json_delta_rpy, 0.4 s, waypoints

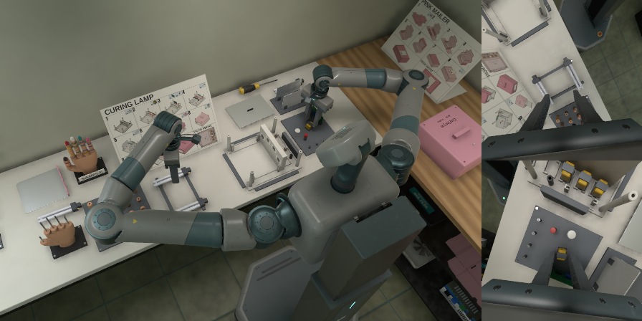R 526 -283 55, 0 0 -100, 96 27 0, 36. L 459 359 188, 0 0 -100, -94 35 0, 60. Base. Camera -354 589 1464, 49 -30 -82, -47 -88 4

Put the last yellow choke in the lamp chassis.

{"right": {"position": {"x": -0.4, "y": -0.3, "z": -22.2}, "rotation": {"roll": 0.0, "pitch": -0.1, "yaw": 0.2}}, "left": {"position": {"x": 0.1, "y": 0.8, "z": -0.3}, "rotation": {"roll": 0.0, "pitch": -0.1, "yaw": -0.5}}, "base": {"forward": 0.1, "left": -0.2, "turn_left": 0.0}}
